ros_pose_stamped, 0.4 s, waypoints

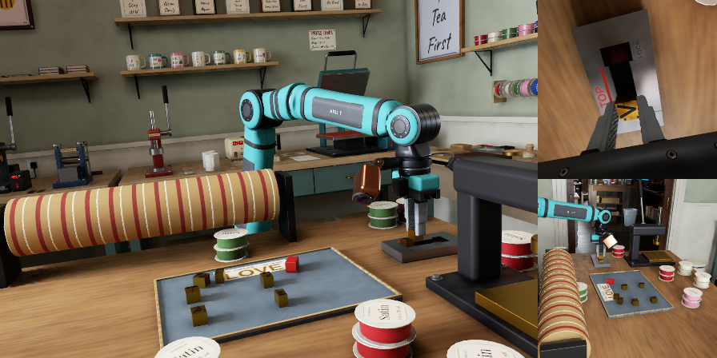R 617 431 56, 0 0 -100, 96 27 0, 25. Base. Camera 1525 173 346, -98 -6 -17, -4 100 -8
pose: {position: {x: 0.6173, y: 0.4312, z: 0.0563}, orientation: {x: 0.605, y: 0.796, z: 0.000, w: 0.001}}
gripper: {position: 0.0248}
base: {forward: 0.0000, left: 0.0000, turn_left: 0.000}

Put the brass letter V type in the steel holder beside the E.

pose: {position: {x: 0.6176, y: 0.4310, z: 0.0441}, orientation: {x: 0.605, y: 0.796, z: 0.000, w: 0.001}}
gripper: {position: 0.0001}
base: {forward: -0.0001, left: 0.0000, turn_left: 0.000}
